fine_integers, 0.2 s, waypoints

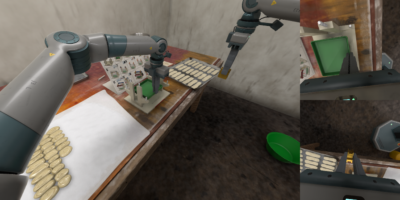R 654 -363 239, 0 0 -100, -76 65 0, 21. L 698 -35 82, 0 0 -100, -64 -77 0, 2. Base. Head 0 42. Camera 141 -2 517, 74 0 -67, 0 -100 0
65352,-36274,23915,13167,-28483,-1,2099,69783,-3511,8212,29515,-10725,-43,217,0,0,0,-6,7322

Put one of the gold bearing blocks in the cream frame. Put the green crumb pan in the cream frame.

65293,-36230,24022,13163,-28474,8,42,69679,-3487,7083,29525,-10735,-2,0,9,-12,-4,-31,7321
